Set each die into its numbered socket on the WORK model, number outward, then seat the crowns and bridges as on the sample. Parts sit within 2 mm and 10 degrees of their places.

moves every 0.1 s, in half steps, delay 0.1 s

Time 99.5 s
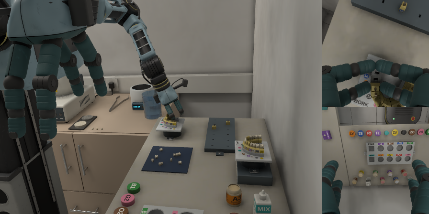C521 R466531333500600500523500597111t519434631i519566631m481566631r481434631e393487314 L507611501537593502513497401000t519507608i519492608m481486609r481514609e462515556

Lt500510501i500490501r500504501
Lt500507500m500496500r500504500
Lm500498500r500502500
hold
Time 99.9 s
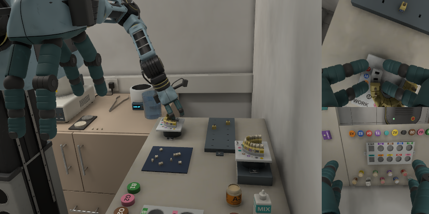C521 R466531333500600500523500597111t519434631i519566631m481566631r481434631e393487314 L507611501537593502513497401020t519518609i519482609m481482609r481518609e462515556

hold
L498498500
L498492500
L498482500
L498466502500496500500
L502456502500488500500
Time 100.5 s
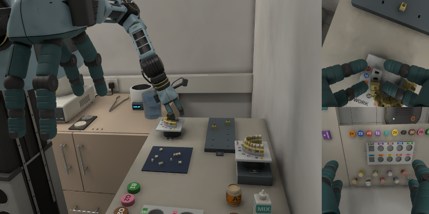C521 R466531333500600500523500597111t519434631i519566631m481566631r481434631e393487314 L507610501537593502513497401020t519518609i519482609m481482609r481518609e461514556

L506456502500478498500
L516464501502466498500
L530478500502458500500
L542488498502452500500
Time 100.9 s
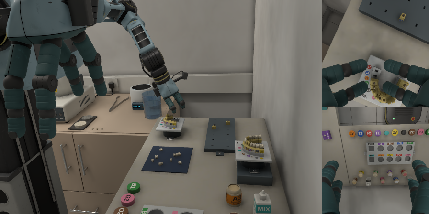C521 R466531333500600500523500597111t519434631i519566631m481566631r481434631e393487314 L509603501537593507525497403020t519518609i519482609m481481609r481518609e461513556

L550496497502450500500
L552498495502450500500
L554498493500450500500
L554498493500450500500
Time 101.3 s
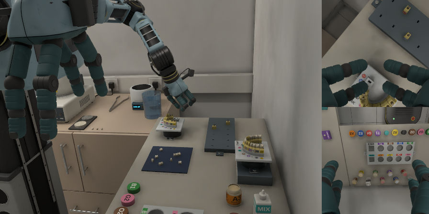C521 R466531333500600500523500597111t519434631i519566631m481566631r481434631e393487314 L517603501533593517550498413020t519518609i519482609m481481609r481518609e470515551

L554498493500450500500
L552498493502450500500
L552498491502450500500
L551498489502450500500e553508451
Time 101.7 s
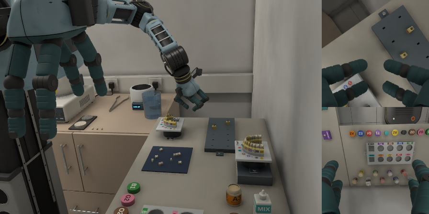C521 R466531333500600500523500597111t519434631i519566631m481566631r481434631e393487314 L525603500526593526572499430020t519518609i519482609m481481609r481518609e479517545

L551500489502450500500e551508449
L552508491502448500500e549508447
L552522491500450500500
L547542489500452500500
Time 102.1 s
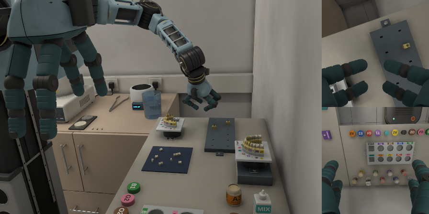C521 R466531333500600500523500597111t519434631i519566631m481566631r481434631e393487314 L532603499519593532586500450020t519518609i519482609m481481609r481518609e485518539

L539562490500456500500
L530574492500464498500
L518576497500476498500
L508566500500486498500
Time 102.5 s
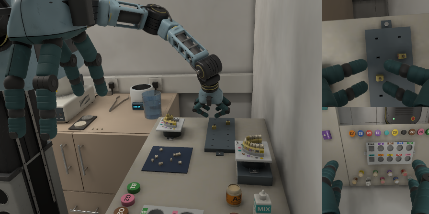C521 R466531333500600500523500597111t519434631i519566631m481566631r481434631e393487314 L539611497510593536596501473020t519518609i519482609m481481609r481518609e491523529

L502548500
L498530500
hold
hold
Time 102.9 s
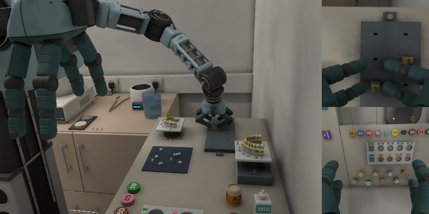C521 R466531333500600500523500597111t519434631i519566631m481566631r481434631e393487314 L540620497508593537598500479020t519518609i519482609m481481609r481518609e492528524

hold
hold
Lt500495500i500505500m500504501r500496501
hold
Lt500495500i500505500m500504501r500496501
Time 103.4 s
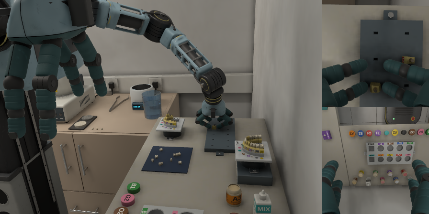C521 R466531333500600500523500597111t519434631i519566631m481566631r481434631e393487314 L540621497508593536598500479018t519517609i519483609m481482608r481517609e492528524

Lt500495500i500505500m500505501r500495501
Lt500495500i500505500m500500501r500500501
Lt500495500i500505500m500499500r500501500
Lt500495500i500505500
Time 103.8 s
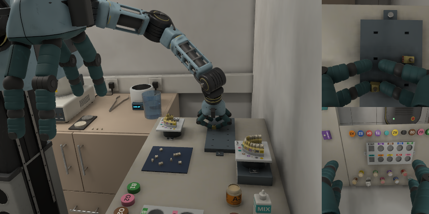C521 R466531332500600500523500597111t519434631i519566631m481566631r481434631e393487314 L540621497508593536598500479004t519510609i519490609m481486609r481514610e492528524

Lt500495500i500505500
Lt500500499i500501498m500502499r500498499
Li500501498m500503499r500497499
L498498502
L498490502t500499499i500502498m500503499r500497499
